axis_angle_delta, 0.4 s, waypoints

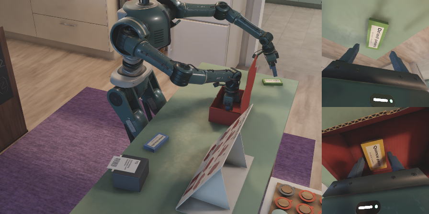R 515 -51 812, 0 1 -100, -2 100 1, 66. L 645 412 862, 32 14 -94, -39 92 1, 88. Base. Camera 842 -1604 1812, -35 77 -53, 91 42 0

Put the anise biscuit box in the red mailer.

right position: -1.6 -1.6 8.7; rotation: -0.98 0.20 0.10 0.2; gripper: 8.8
left position: 0.0 0.0 0.0; rotation: -0.94 0.04 -0.34 0.2
base: 0.0 0.0 -0.1
